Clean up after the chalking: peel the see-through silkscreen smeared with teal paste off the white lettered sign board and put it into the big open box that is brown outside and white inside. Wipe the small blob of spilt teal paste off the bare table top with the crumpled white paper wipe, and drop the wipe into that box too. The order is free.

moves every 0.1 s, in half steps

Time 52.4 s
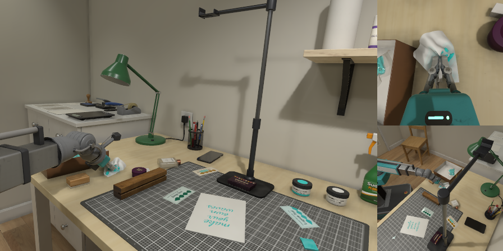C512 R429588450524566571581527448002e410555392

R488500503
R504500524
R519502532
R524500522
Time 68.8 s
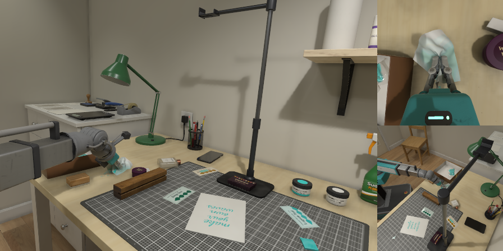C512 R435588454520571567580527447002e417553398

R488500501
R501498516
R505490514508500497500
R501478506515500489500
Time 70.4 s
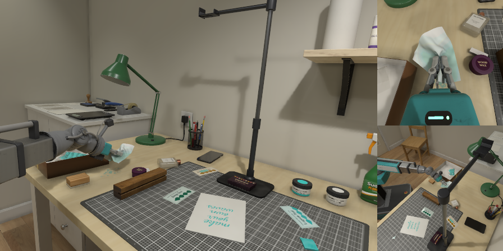C512 R435576456548548573584500445002e404553396

R500472500e502472500
R500458500e500460500
R500458500e500460500
R500468500e500470500
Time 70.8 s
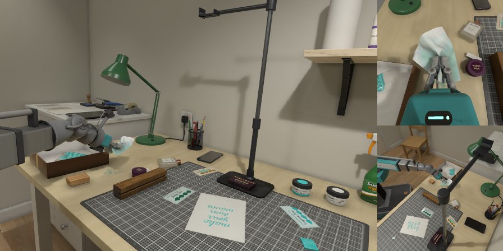C512 R435568456548548573584500445002e405545396

hold
hold
R500500500
hold
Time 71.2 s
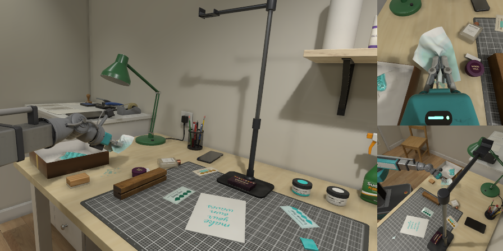C512 R435567456548548573584500445002e405544396

hold
R480498504502500500500
R455496510
R428496515502498498500
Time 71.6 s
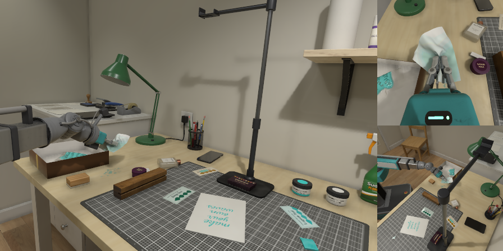C512 R428567458548547574584500445002e401544397

R410496518502498498500
R402494519502500498500
R404494521502500498500
R422496517502498498500
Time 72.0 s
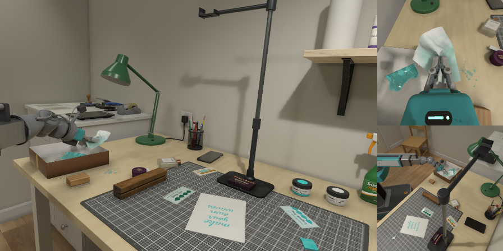C512 R407566462549545575584500446002e383544400

R445498513
R471498505
hold
R500500500
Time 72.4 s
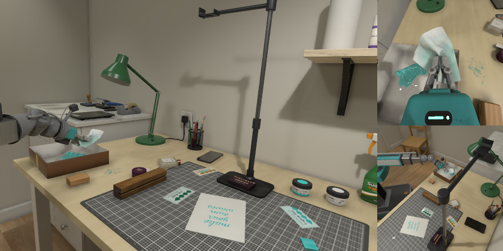C512 R402565463548544575584500446002e377544401

hold
hold
hold
hold
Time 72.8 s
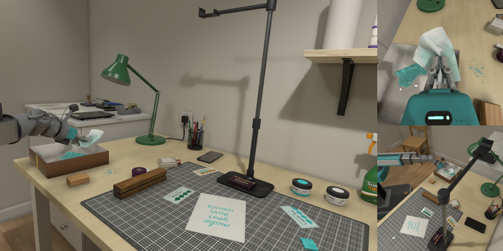C512 R402565463548544575584500446002e377544401

hold
hold
hold
hold
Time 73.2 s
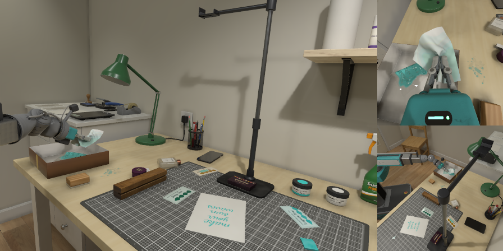C512 R402565463548544575584500446002e377544401

hold
hold
hold
hold
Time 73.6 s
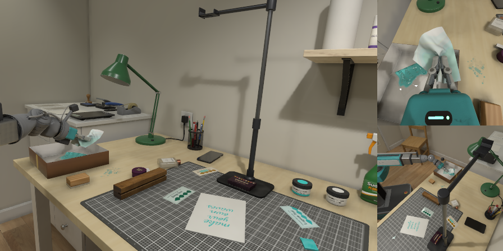C512 R402565463548544575584500446002e377544401

hold
hold
hold
hold
